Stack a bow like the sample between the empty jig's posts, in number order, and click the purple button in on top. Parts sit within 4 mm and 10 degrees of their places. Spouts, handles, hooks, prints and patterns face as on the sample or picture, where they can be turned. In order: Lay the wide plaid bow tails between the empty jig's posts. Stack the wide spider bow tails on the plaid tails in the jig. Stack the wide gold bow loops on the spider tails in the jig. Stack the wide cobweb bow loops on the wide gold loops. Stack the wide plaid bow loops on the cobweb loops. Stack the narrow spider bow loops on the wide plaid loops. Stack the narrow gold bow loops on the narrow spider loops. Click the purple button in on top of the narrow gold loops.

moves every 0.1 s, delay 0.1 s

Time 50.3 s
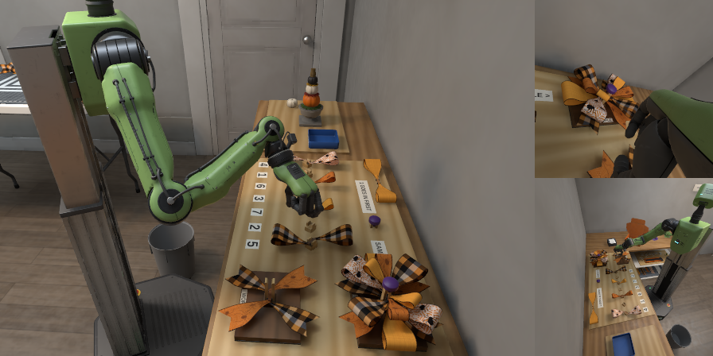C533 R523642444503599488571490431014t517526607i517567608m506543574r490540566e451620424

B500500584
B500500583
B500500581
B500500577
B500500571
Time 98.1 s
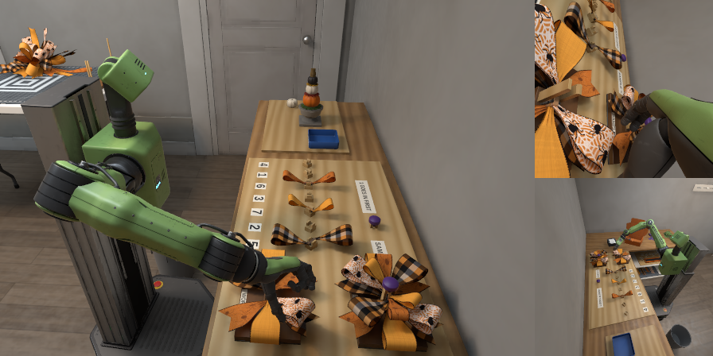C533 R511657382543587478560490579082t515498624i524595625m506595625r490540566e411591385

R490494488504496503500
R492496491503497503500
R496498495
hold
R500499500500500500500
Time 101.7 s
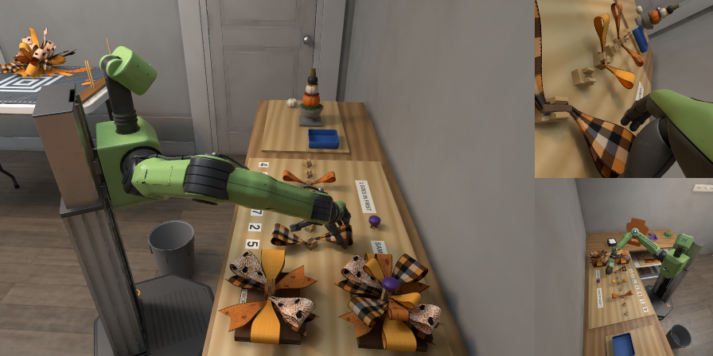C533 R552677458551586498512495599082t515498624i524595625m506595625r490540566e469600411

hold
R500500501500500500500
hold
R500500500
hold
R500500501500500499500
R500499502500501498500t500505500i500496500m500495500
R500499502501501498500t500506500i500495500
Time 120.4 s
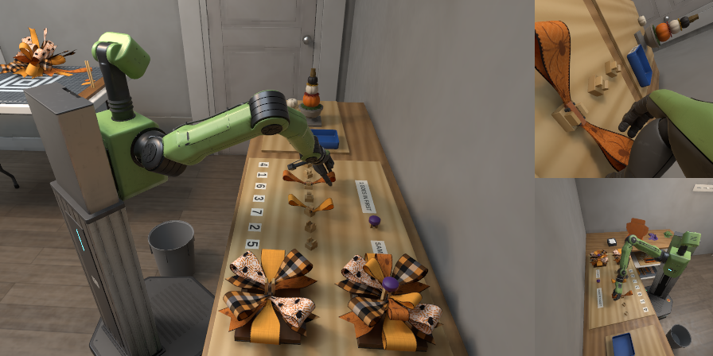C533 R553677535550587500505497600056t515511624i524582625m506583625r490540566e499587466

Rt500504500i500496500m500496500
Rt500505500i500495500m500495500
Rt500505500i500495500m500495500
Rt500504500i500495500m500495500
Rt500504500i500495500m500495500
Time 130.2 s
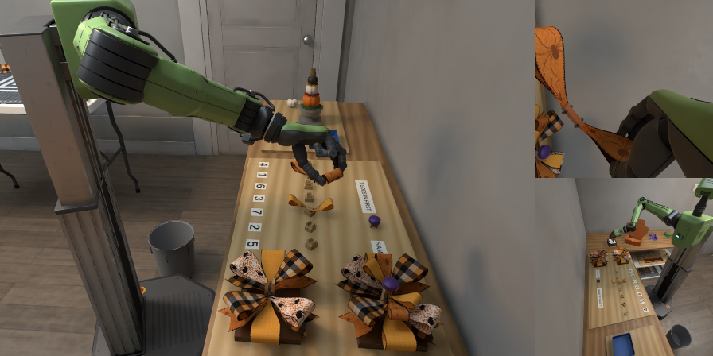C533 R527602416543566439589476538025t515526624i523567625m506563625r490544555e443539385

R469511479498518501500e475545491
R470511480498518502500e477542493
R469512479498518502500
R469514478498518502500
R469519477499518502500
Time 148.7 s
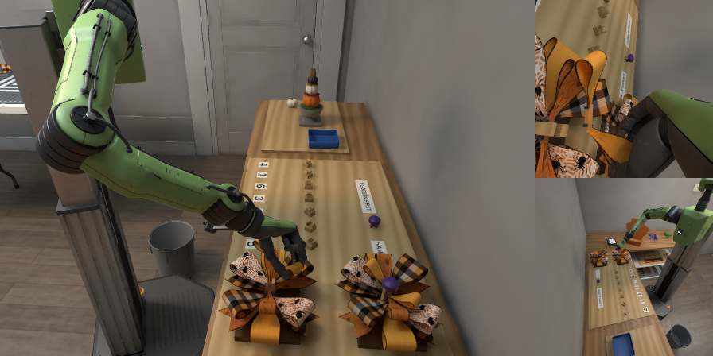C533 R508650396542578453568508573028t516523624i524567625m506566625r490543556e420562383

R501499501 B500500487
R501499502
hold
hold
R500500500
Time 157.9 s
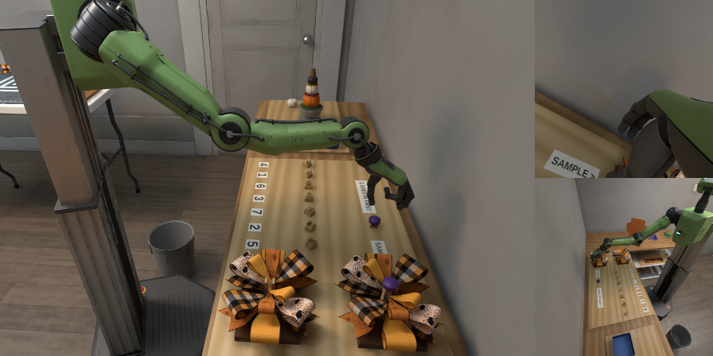C533 R577640453501600497598499480053t515513624i524581626m507581625r490540566e479589455

R507494515502499501500
R503497506501500500500
hold
hold
hold
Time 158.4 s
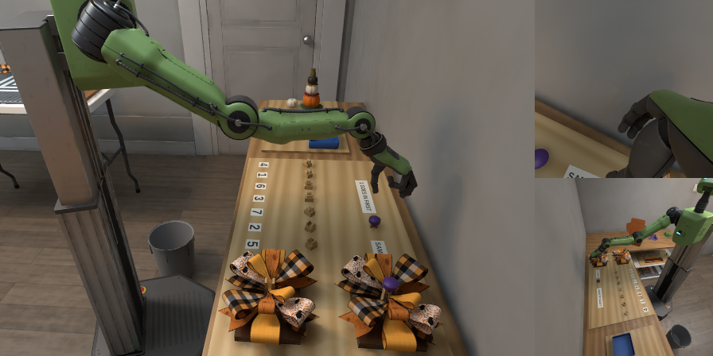C533 R579639457500600500598500481053t515513624i524581626m507581625r490540566e481586457

hold
B500500505
B500500519
R500500501 B500500536
R500500503 B500500544
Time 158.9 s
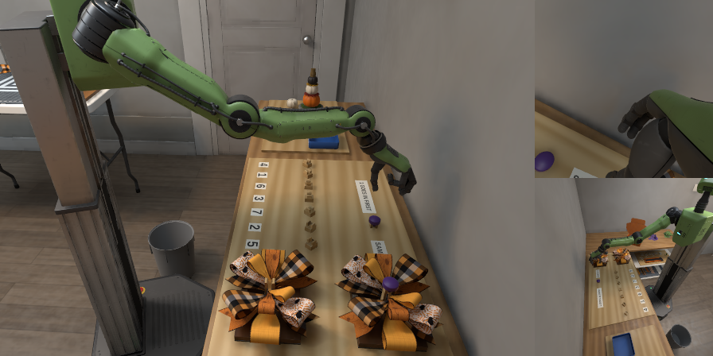C533 R581639470500600500599500487053t515513624i524581626m507581625r490540566e483586462

B500500538
B500500520
hold
R499499496
R500500498
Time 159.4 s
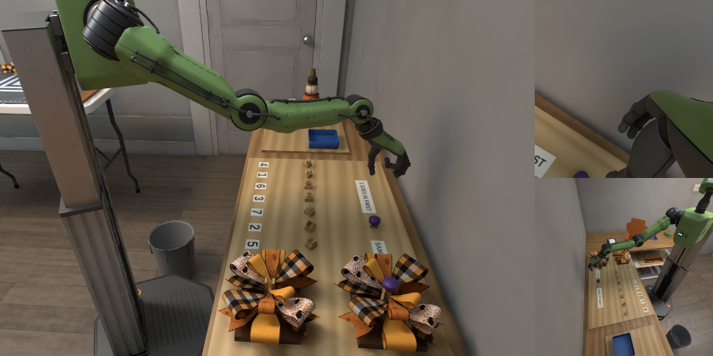C533 R582639481500600500600500492053t515513624i524581626m507581625r490540566e485586469

hold
hold
hold
hold
hold
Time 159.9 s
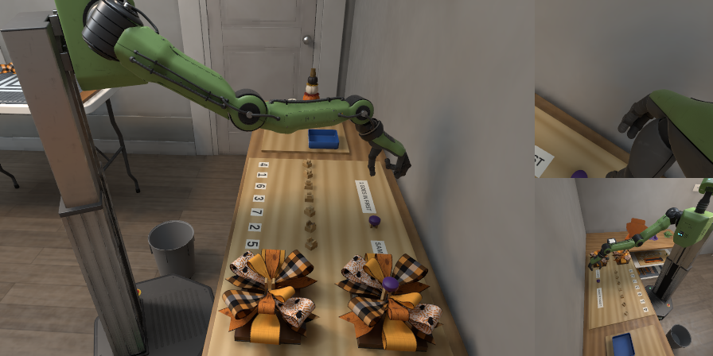C533 R582639480500600500600500492053t515513624i524581626m507581625r490540566e485586469

R500501500
R500506501e500506500
R500512501e500513500
R500520500e500520500
R500525500e500522500
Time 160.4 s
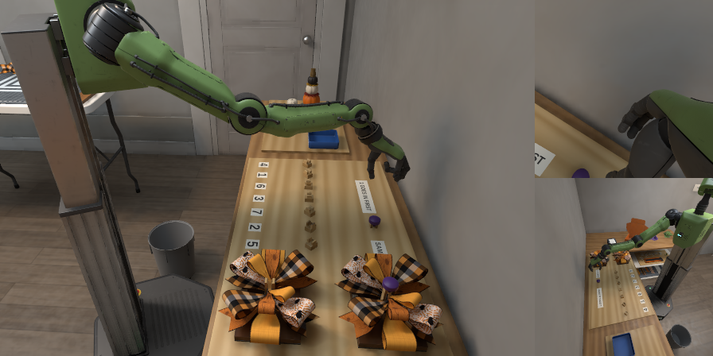C533 R582645480500600500600500492053t515513624i524581626m507581625r490540566e485591469

R500528500e500522500
R500525500e500521500
R500522500e500521500
R500520500e500522500
R500522500e500522500
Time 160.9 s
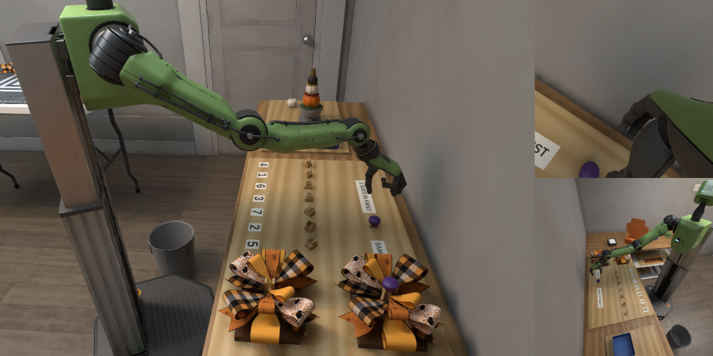C533 R582658480500600500600500492053t515513624i524581626m507581625r490540566e486602469

R500522500e500522500
R500522500e500522500
R500521501e500522500
R500522501e500522500
R500522501e500522500
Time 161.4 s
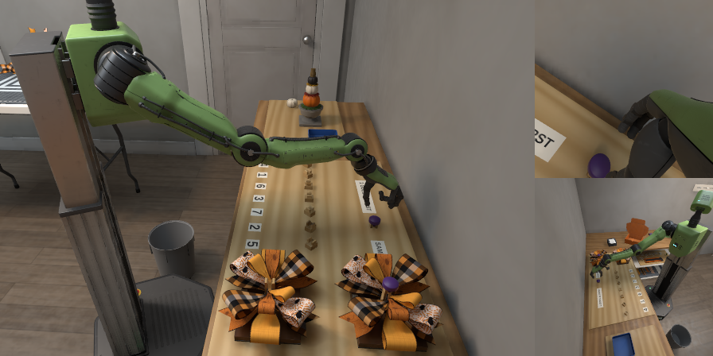C533 R582668480500600500600500492053t515513624i524581626m507581625r490540566e486613469

R500519500e500523500
R500513500e499521499
R500506500
hold
hold
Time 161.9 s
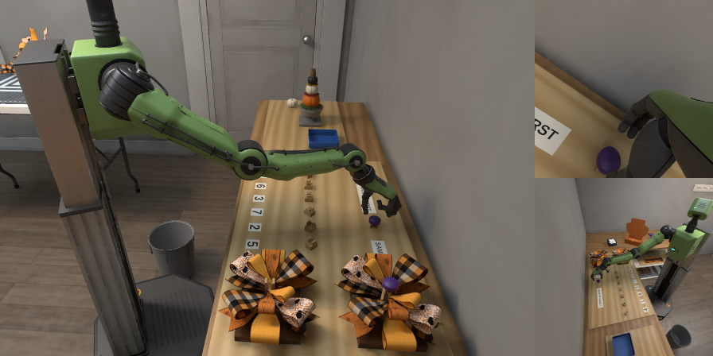C533 R583674480500600500600500492053t515513624i524581626m507581625r490540566e486621469

hold
hold
R499506500
R499512501500499500500
R499515501
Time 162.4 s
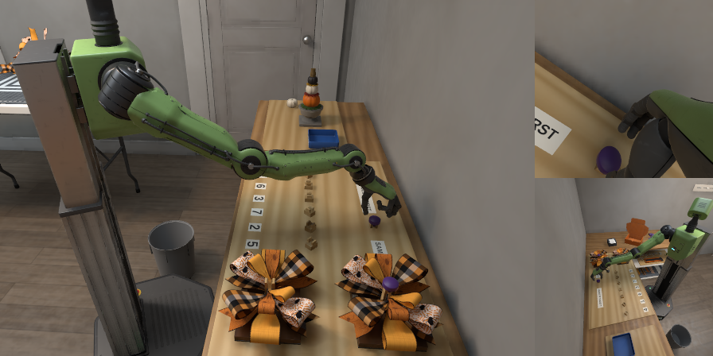C533 R582676480500600500600500493053t515513624i524581626m507581625r490540566e485621469

R500514501
R500511500
R500507500
hold
hold
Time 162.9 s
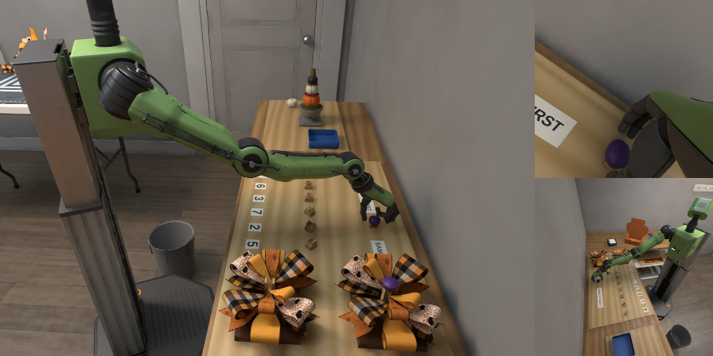C533 R582681481500600500600500493053t515513624i524581626m507581625r490540566e486620470

R500500500500500500500
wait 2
R499501501
Rt500505500i500496500m500496500
Rt500506500i500495500m500495500
Ri500495500m500495500
Rt500504500i500494500m500495500
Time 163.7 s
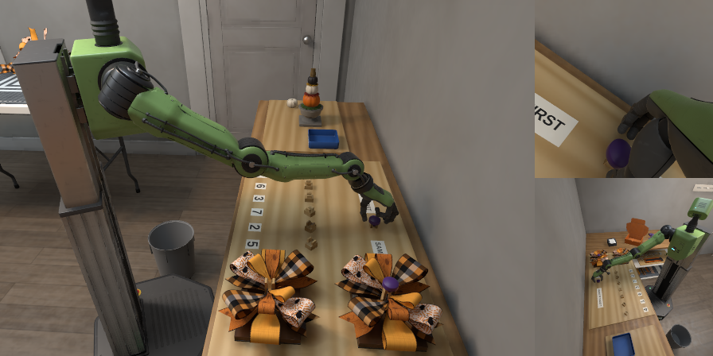C533 R582681481500600500600500493045t515517624i524577626m506577625r490540566e486620470

Rt500504500i500494500m500495500
Ri500494500m500495500
Rt500504500i500494500m500495500
Rt500504500i500494500m500495500
Rt500504500i500493500m500495500
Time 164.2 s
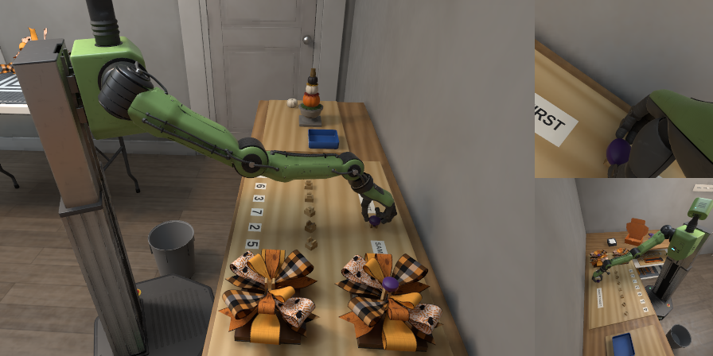C533 R582681481500600500600500493031t515522624i524568626m506569625r490540566e486620470

Rt500499500i500498499m500495500
Rt501507499i499496499m500498499r500500499
Rt502515497i499494498m500496498r500500497
Rt502519496i499492498m500495498
Rt501517496m499494498r500500497
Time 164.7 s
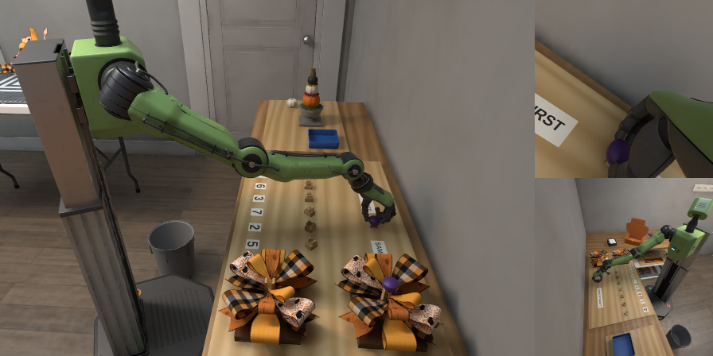C533 R582681481500600500600500493028t515523624i524566626m507567625r490540564e486620470

Rt501517495i498490497m499492497r500500497
hold
Rt502517496i498489497r500500497
R500499500t502518495m500492497r500501497
R500493500
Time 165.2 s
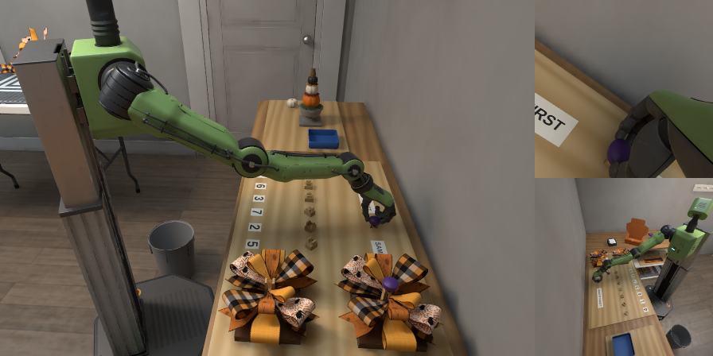C533 R582681481500600500600500493027t514524624i524566626m506567625r490540560e486620470

R500485500t502519495r500501497
R500473501m500491497r500501498
R500463499499501500500
R499458490499503499500
R498461479499505497500
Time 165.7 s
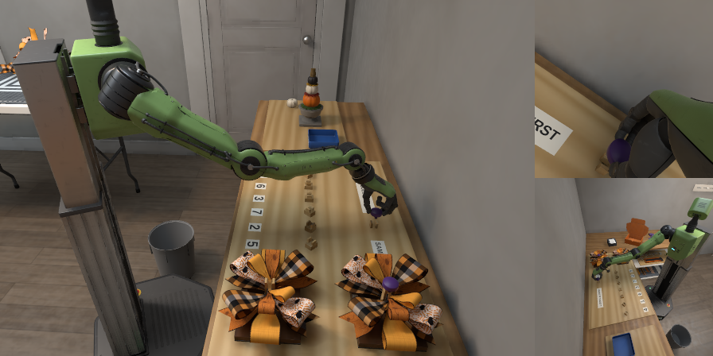C533 R582669480500600499600500492027t514524624i524566626m506567625r490542556e485622468

R494474465498508496500
R491487454498510494500
R487495449497511493500
R485496448497510492500
R483495449496509491500
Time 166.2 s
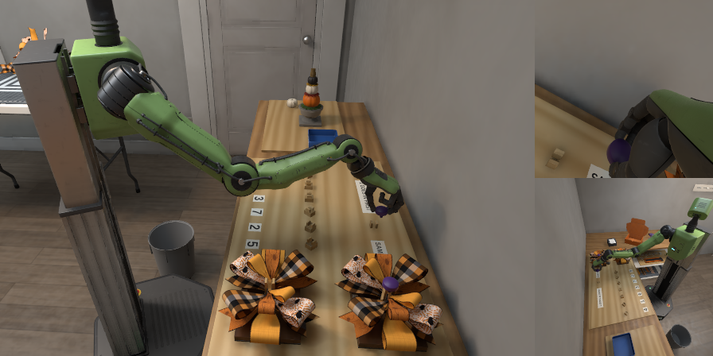C533 R577659457511599494596487475027t514524624i524566626m506567625r490542556e477630452

R482493450496509491500r500501499
R480490451495508491500
R478487452495507490500
R476483455494505489500
R474478458493503489500
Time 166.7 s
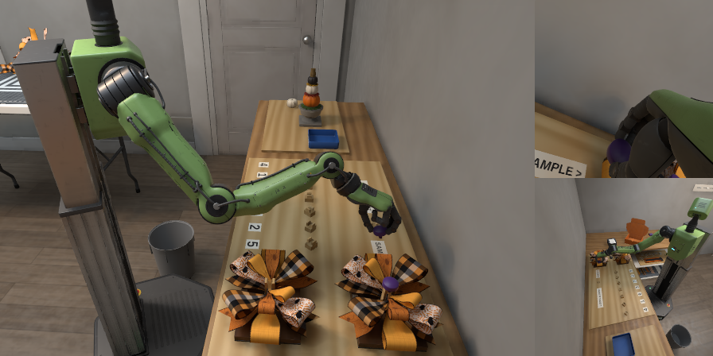C533 R567653432527595483588468465027t514524624i524566626m506567625r490543556e463633429

R472473463492500488500
R471468470491497488500
R471466484491492489500
R473467498492488491500
R475474514494485495500
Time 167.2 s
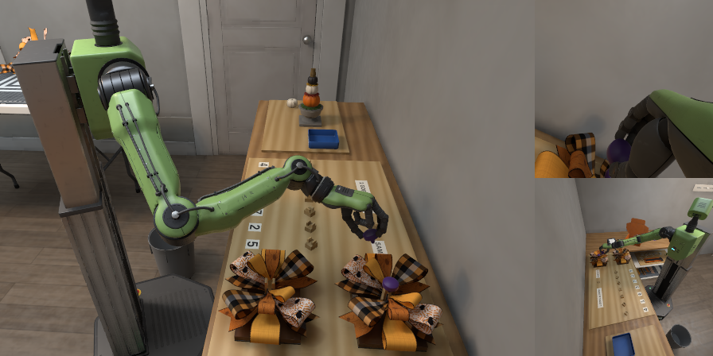C533 R555638419546585473582448477027t514524624i524566626m506567625r490543556e446614398

R477483526495483499500
R477494534497482503500
R477502538499482506500
R476509539501483508500
R475514538501484510500
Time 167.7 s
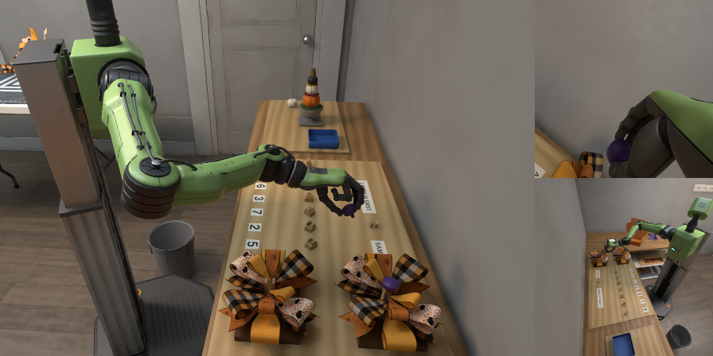C533 R542633437551585485586450508027t514524624i524566626m506567625r490543556e449581389

R475519536501485512500
R475522534502486513500
R476525530503488514500
R479526524503489515500
R485525516503491515500
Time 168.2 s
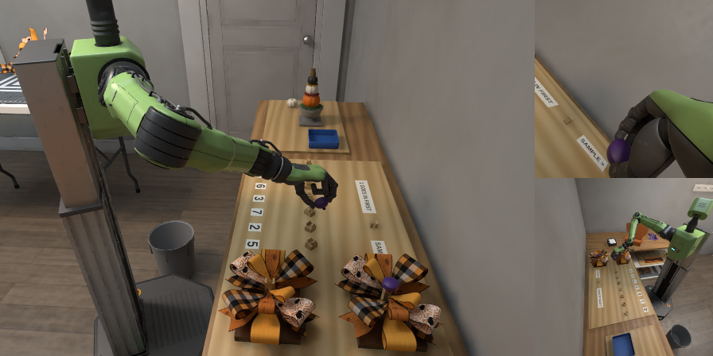C533 R530643452535594498591467526027t514524624i524566626m506567625r490543556e460562396

R492522509503494513500
R497518504502496511500
R500513501502497509500
R501507500
hold
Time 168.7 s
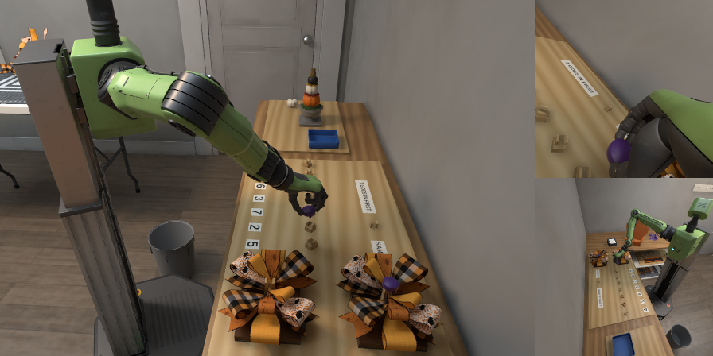C533 R526653456515599505593484533027t514524624i524566626m506567625r490543556e468556403

R500500500500500500500
hold
B500500499
B500500491
B500500476
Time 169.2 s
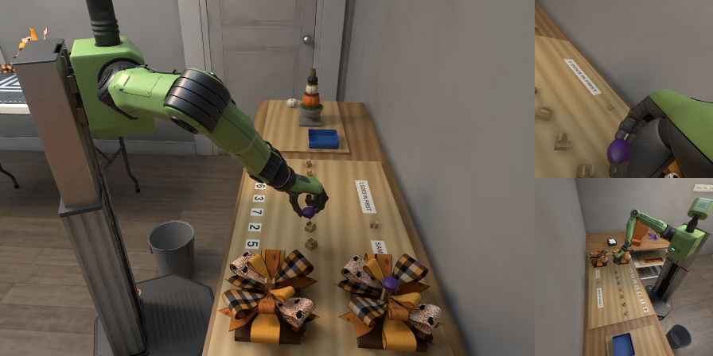C533 R526653455515599505593485533027t514524624i524566626m506567625r490543556e468555403

R500500499 B500500458
B500500443
R499500498 B500500433
B500500428
B500500428
